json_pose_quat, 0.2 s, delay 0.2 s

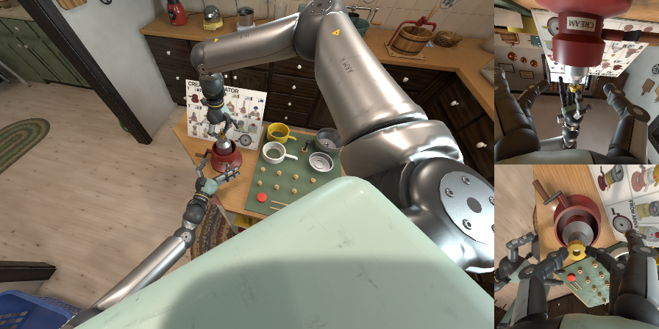R 607 -174 209, 0 0 -100, 35 -94 0, 23, tips 0 -21 144, 23 80 145, 0 19 146, -23 78 145. L 527 -102 127, 73 -68 0, 68 73 -1, 88, tips 0 54 145, 23 -102 129, 0 -52 147, -23 -102 129. Base. Head -29 57. Camera 116 -33 740, 47 -26 -84, -48 -88 0
{"right": {"position": [0.607, -0.174, 0.209], "rotation": [0.002, -0.984, -0.179, 0.000], "gripper": 0.023, "thumb": [0.000, -0.021, 0.144], "index": [0.023, 0.080, 0.145], "middle": [0.000, 0.019, 0.146], "ring": [-0.023, 0.078, 0.145]}, "left": {"position": [0.527, -0.102, 0.127], "rotation": [0.657, 0.257, 0.658, -0.263], "gripper": 0.088, "thumb": [0.000, 0.054, 0.145], "index": [0.023, -0.102, 0.129], "middle": [0.000, -0.052, 0.147], "ring": [-0.023, -0.102, 0.129]}, "base": [0.000, 0.000, 0.000], "head": [-0.500, 1.001]}

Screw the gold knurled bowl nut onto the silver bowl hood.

{"right": {"position": [0.608, -0.176, 0.196], "gripper": 0.008, "thumb": [0.000, -0.002, 0.136], "index": [0.023, 0.080, 0.144], "middle": [0.000, -0.011, 0.132]}, "left": {"position": [0.575, -0.146, 0.126]}}
